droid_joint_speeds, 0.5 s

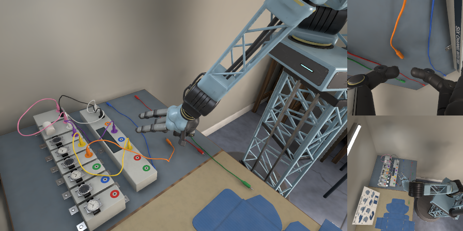R joints -49 61 -29 118 -16 9 62, 597 84 63, 19 -44 -88, 94 -17 28, 23, tips 0 -24 158, 30 124 157, 0 22 160, -30 124 157. Torso joints 694. Base. Camera 756 662 612, -22 -76 -61, -97 21 9

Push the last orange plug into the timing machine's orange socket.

[-0.24, 0.14, -0.22, 0.17, -0.38, -0.49, -0.42, 0.85, 0.000, 0.000, 0.000, 0.000, 0.000, 0.000, 0.000, 0.000, 0.000, 0.000, 0.000, 0.000, 0.000, 0.000, 0.000, 0.000]
